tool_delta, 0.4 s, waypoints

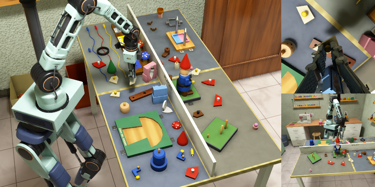R -63 1320 1510, 0 100 0, 28 0 96, 13. Base. Camera 1441, -1 69 72, 100 2 0

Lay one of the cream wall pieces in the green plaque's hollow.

R477424495501500448487
